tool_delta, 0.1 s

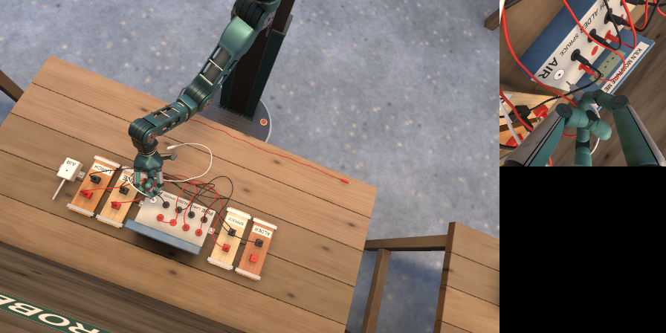R -178 1073 195, 4 55 -83, 2 -83 -55, 14, tips 0 29 106, 7 4 149, -7 4 150. Base. Camera 1194, 15 95 27, 99 -16 0

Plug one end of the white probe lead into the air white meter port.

R500487509500500500486i491496495m509495495
